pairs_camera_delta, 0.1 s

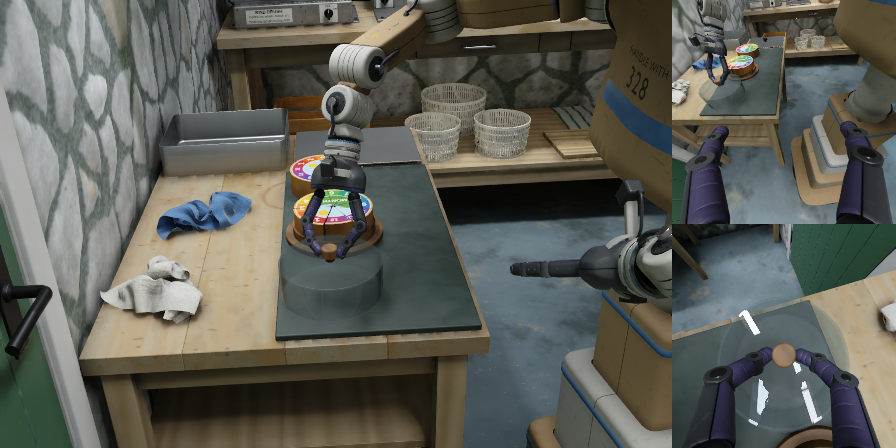R -10 41 1191, -13 99 -4, -95 -11 30, 22, tips 0 -20 145, 0 19 146. L 289 49 850, -8 5 100, 100 -5 8, 126, tips 0 75 146, 0 -74 147. Base. Camera 707, -4 -88 -47

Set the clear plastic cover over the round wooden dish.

R: position x=-2 y=-35 z=-18 grip=-15 thumb thumb_x=+0 thumb_y=+12 thumb_z=-5 index index_x=+0 index_y=-18 index_z=-7 | L: position x=+0 y=+0 z=+0 rotation rx=+0.1 ry=+0.0 rz=+0.0 | base forward=+0 left=+0 turn_left=+0.0
